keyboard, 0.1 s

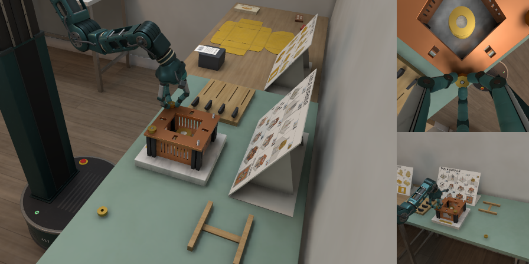R -58 628 949, 0 100 0, -100 0 9, 20, tips 0 -19 152, 16 9 151, -15 9 151. Base. Camera 768, 3 62 78, 100 -5 0

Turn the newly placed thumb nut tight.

> x15 thumb 0 -8 6 index 7 4 7 middle -8 5 8
